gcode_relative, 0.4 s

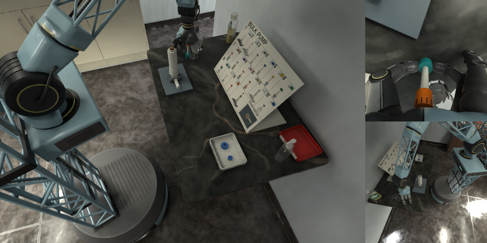R 720 252 769, -2 2 -100, -6 100 2, 28, tips 0 -28 158, 30 95 176, 0 23 160, -30 95 176. Camera 202 -561 1551, 27 48 -83, 84 -54 -4

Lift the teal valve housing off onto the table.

G91 G1 X0.1 Y-0.4 Z-11.1 A0.0 B0.0 C0.0 S27.4
M100 (thumb) 0.0 -6.3 1.4
M100 (middle) 0.0 9.1 3.9
